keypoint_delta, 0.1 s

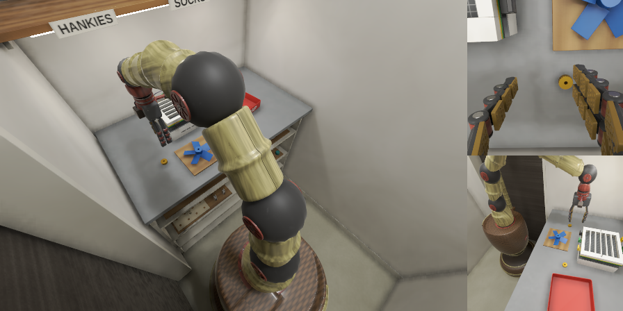R -301 590 544, -1 100 0, 66 0 -75, 71. Base. Camera 1512, 0 80 60, 100 0 0

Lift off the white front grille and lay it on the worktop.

R504473547501500500501499500 B500500500
